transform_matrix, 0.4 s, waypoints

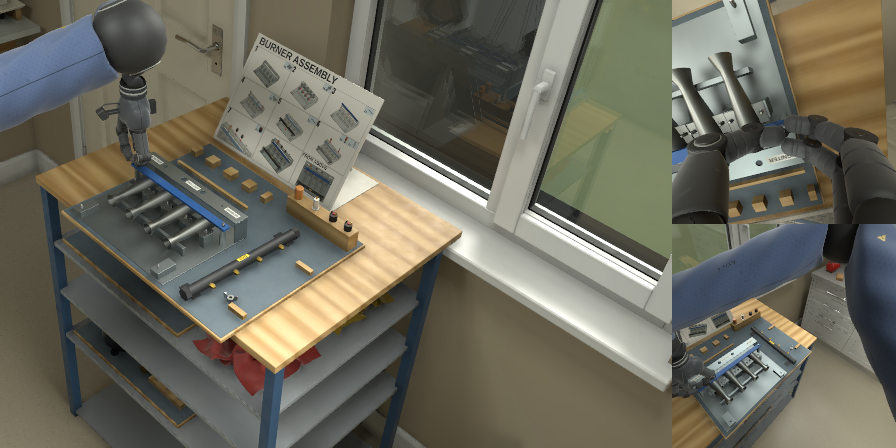R 564 -704 986, -1 0 -100, 93 37 -1, 0, tips 0 -10 157, 15 9 160, -15 8 160. Base. Camera -1074 -880 2131, 77 -15 -62, -10 -99 12
matrix: -0.371 0.929 -0.007 0.564 0.929 0.371 -0.001 -0.704 0.001 -0.007 -1.000 0.986; gripper: 0.000; thumb: 0.000 -0.010 0.157; index: 0.015 0.009 0.160; middle: -0.015 0.008 0.160
base: 0.000 0.000 0.000

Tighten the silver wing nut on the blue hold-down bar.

matrix: 0.410 0.912 0.001 0.564 0.912 -0.410 0.002 -0.707 0.002 0.000 -1.000 0.984; thumb: 0.000 0.006 0.146; index: 0.015 -0.007 0.150; middle: -0.015 -0.007 0.151
